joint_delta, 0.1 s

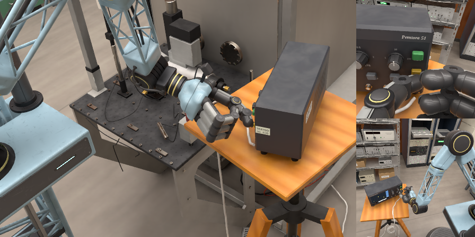R joints -50 38 29 133 60 -76 69, 423 519 95, 88 28 -38, 30 -95 0, 0, tips 0 0 176, 30 14 132, 0 15 132, -30 14 132. Torso joints 582. Camera 966 -169 854, -58 50 -64, 73 68 -12

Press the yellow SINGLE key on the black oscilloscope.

R504500498497494505498500t500499500i500500500m500500500r500500500
